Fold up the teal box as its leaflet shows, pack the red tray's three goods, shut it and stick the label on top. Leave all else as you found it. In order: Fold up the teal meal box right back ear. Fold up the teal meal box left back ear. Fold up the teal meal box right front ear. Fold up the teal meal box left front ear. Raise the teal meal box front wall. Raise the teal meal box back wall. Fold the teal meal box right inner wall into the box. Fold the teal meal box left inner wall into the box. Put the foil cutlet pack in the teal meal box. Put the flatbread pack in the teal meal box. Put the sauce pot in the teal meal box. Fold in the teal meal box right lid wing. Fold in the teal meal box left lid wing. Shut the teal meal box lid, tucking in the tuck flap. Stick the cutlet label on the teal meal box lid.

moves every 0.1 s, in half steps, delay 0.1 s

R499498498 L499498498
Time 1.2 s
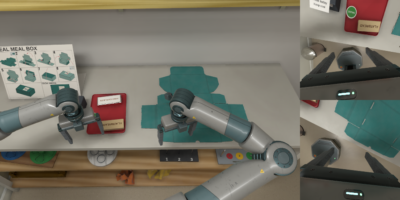C552 R527704357500600500595500531128e597656314 L429706361500600500595500531128e352655330

B500498499
B500492496
R500498497 B500483493
B501474489
B501466486
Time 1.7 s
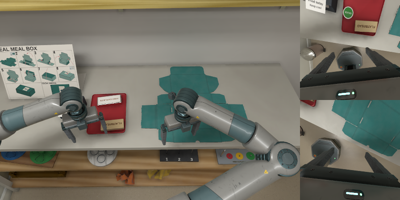C552 R532704358500600500595500530128e601657314 L434706363500600500595500530128e356655332

B501458482
B500451479
L499498496 B500446476
B500441475
B500437473
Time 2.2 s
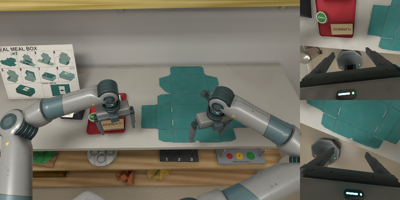C552 R564704359500600500597500523128e627657310 L467706371500600500597500523128e384655345

B500434472
B500433470
B500432470
B500432470
B501434472
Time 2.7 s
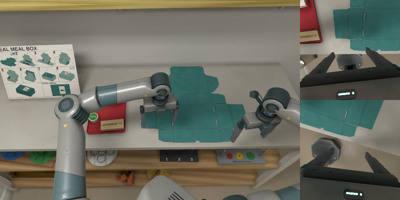C552 R610705356500600500599500513128e666657302 L514706378500600500599500513128e428655361

B501437473
B500440474
B500445476
B500451479
B501458482
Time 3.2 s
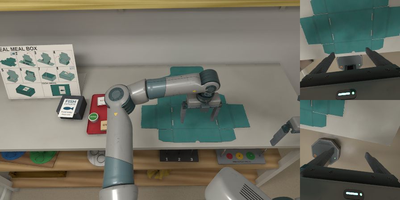C552 R650705350500600500600500504128e703656290 L557706381500600500600500504128e470655372

B501465485
B501474488
B500482492
B500491495
hold
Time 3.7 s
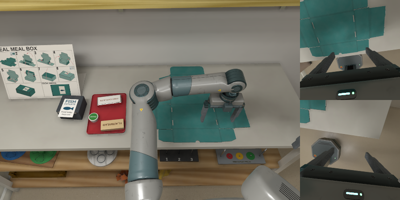C552 R669705346500600500600500499128e721656283 L578706381500600500600500499128e493655376

hold
hold
hold
hold
hold
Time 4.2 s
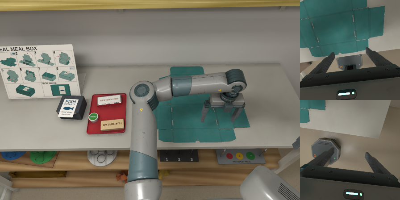C552 R669704346500600500600500499128e722656282 L578706381500600500600500499128e494655376

hold
hold
R485504519500500500460 L480504510500500500460e483490498
R472510542500500500460e487464545 L463510524500500500460e466480496
R454518571500500500460e477448578 L439516542500500500460e442488494
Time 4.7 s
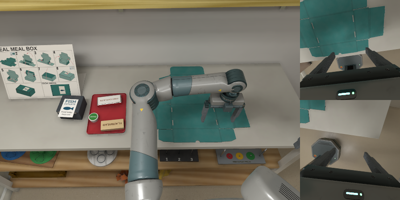C552 R669705347500600500600500499101e722656283 L577706381500600500600500499111e494655376

R439522591500500500460e469446600 L424520556500500500460
R430526602500500500460e459440613 L415524563502500499460
R426528608503500500460e449442618 L410528567500500500460
R428528609503500500462e442446618 L407528567500500500460
R429528608e437454617 L406526565500500500481
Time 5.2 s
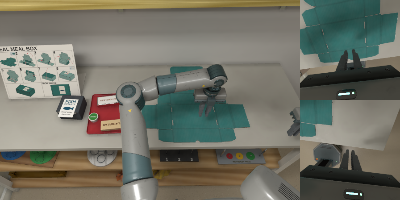C552 R657710366500600499600500499000e715644301 L562711393500600500600500499007e481655375

R429528608e431462617 L408526564
R428528609e427472615 L407526567
R429528611e423480613 L407528567
R429528611e419490611 L407528567
R430528609e415494606 L407528567
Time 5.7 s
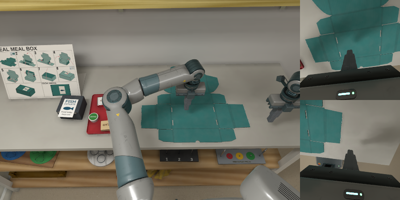C552 R643716388500600499600500499000e701636325 L543717407500600499600500499000e467659373

R429528608 L407526567
R429526608 L407526567
R428526609 L409526565
R429526611 L409528565
R430528609 L409528565
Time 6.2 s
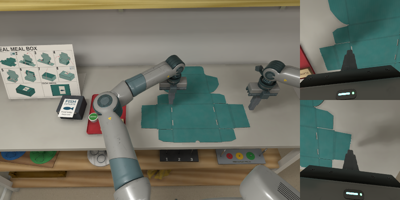C552 R629722410500600499600500499000e684637345 L525723421500600499600500499000e458663370

R430526609e392528583 L409526565
R434526607 L412524563
R443522592 L425520553
R455516573 L439516542
R473508544 L463510524
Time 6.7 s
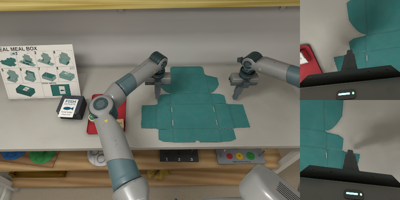C552 R615728431500600499600500499000e664642361 L508728434500600499600500499000e454667369

hold
R496498505
L499498498
hold
L500498500
hold
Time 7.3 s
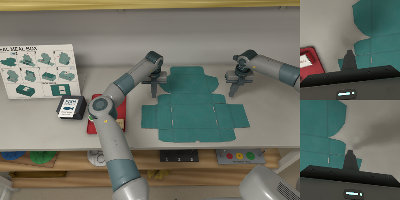C552 R613729436500600500600500499000e658645365 L505729436500600500600500499000e453667368

hold
hold
R502496496 L502494496
hold
R502496496
hold
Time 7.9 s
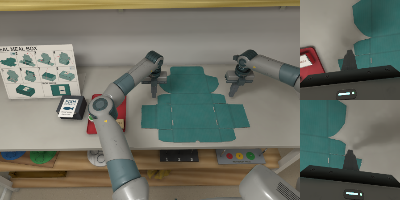C552 R613729436500600500600500499000e658645364 L505729436500600500600500499000e453667368

hold
L500498497
hold
R498502497 L509504495
R498516497 L529516495
R495532496 L545530496
R493550498 L550544496
R490550497 L540548497
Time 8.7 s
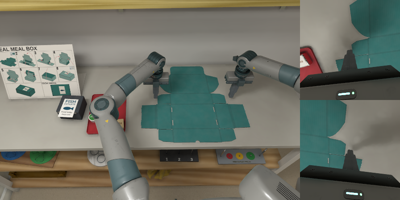C552 R613731435500600500600500499000e658646365 L508731436500600500600500499000e455668369

R488536497 L525544496
R483516498502498499500 L510532497502498499500
R479502499
R480502500 L503522498
R486500501
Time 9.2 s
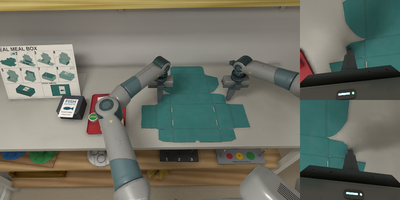C552 R610737435500600500600500500000e656649366 L513736436500600501600500500000e458671370

R488496501
R490488500
R490482500499500508500
R490476500499500518500
R487474500499500531500e541510484
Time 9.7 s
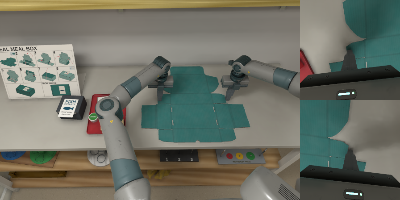C552 R610736435501600500600499500000e656649366 L513736436499600500600501500000e458671371

R487474500500500543500e557520479
R484474499500500548500
R482472499500500553500
R477470500499500551500
R472468499501500550500
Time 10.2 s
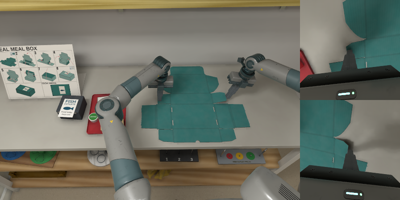C552 R609731435476597500597524500000e666652362 L513736436499600500600501500000e458671371

R464470500500500543500
R454472500500500530500
R439476499501500514500
R423482502500500500500
R416488499500500487500e438468531
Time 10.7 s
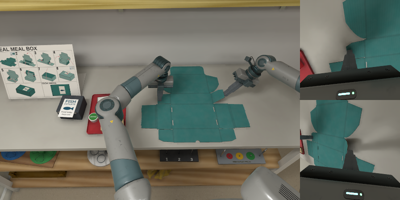C552 R602726435452587500587548500000e673658359 L513736436499600500600501500000e458671370

R414498501500500480500
R416512499500500474500 L503516498
R422528500499500473500 L503506498
R432544500500500474500 L498494497
R447556500500500480500 L488484497
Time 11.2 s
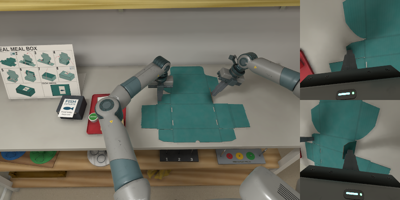C552 R585726435463593500593537500000e659652366 L513736436500600500600500500000e458671371

R463560498502500486500 L473478498
R480558498501500492500 L455478497
R492544496 L454492496
R496532495 L466516496
L484530499
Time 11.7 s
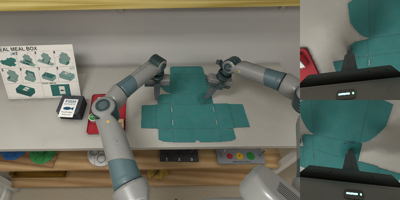C552 R579735436473596501596527500000e649654370 L508734436500600500600500500000e454670369

L501528502
L512514503
L518504501
L521502501
L517500499
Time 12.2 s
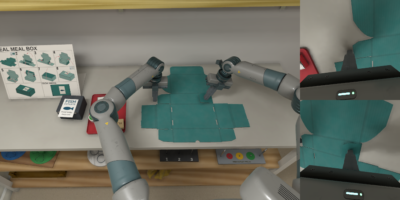C552 R578735436473596501596527500000e649654370 L506737435500600500600500500000e454672369

L513496500
L510490500
L510482500499502493500
L513476500501502482500
L513474500500500467500
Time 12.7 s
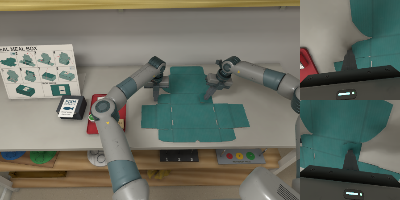C552 R578735436473596501596527500000e649654370 L507736435499600500600501500000e455671369

L514474499500500457500
L517474499499500450500
L518474501499502450500
L523472500499502450500
L527470499499500450500
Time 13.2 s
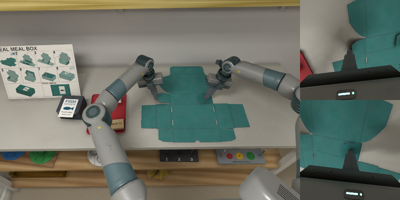C552 R578735436473596501596527500000e649654370 L508731435525597500597475500000e446675365

L536470500500500457500
L547472499500500470500
L563476499
L580484499500500500500
L586490499501500512500e556476533
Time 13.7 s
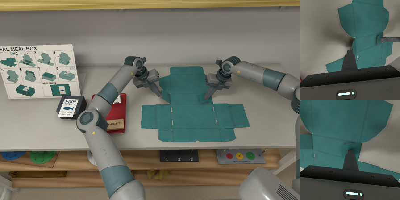C552 R578735436473596501596527500000e649654370 L515725435549587500587451500000e442679362

L586498499502500522500
L583512499500500526500
L578530500500500526500
R501522494 L568544500500500526500
R509502495498500497500 L554558501500500520500
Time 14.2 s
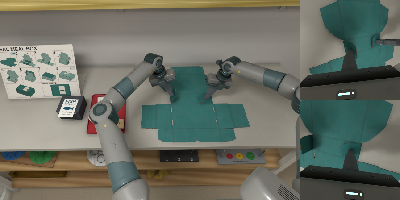C552 R578735436473596501596527500000e649654370 L532726435537593500593463499000e455675369

R522476496498500494500e501476494 L536560500501500514500
R542446495499500488500e504456489 L520556500501500507500
R566426494500500487500 L505532496501500504500
R586428494502500486500 L491498495501500504500
R601454483499500486500 L475474494499500508500
